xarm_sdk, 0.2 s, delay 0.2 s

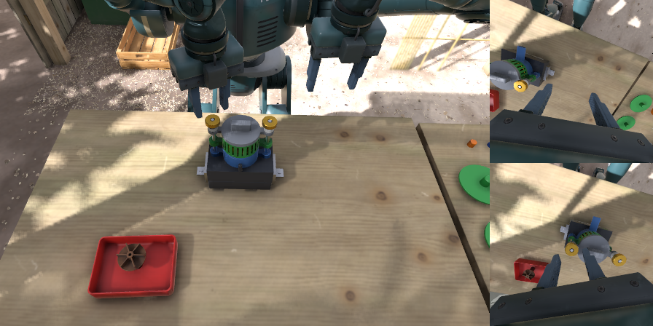R 392 -50 220, 1 0 -100, -45 89 -1, 42. L 344 177 241, -1 0 -100, -11 99 0, 70. Base. Camera 822 7 640, -58 1 -81, -1 100 2
right.set_servo_cartesian([391.8, -49.7, 220.1, -179.7, 0.3, -153.5])
right.set_gripper_position(322)
left.set_servo_cartesian([344.2, 177.2, 241.0, 179.9, -0.4, -173.8])
left.set_gripper_position(544)
base.move(0.0, 0.0, 0.0)

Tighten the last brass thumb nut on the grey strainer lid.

right.set_servo_cartesian([391.7, -49.2, 206.1, -179.7, 0.4, -153.4])
left.set_servo_cartesian([344.8, 177.2, 240.7, 179.8, -0.5, -173.7])
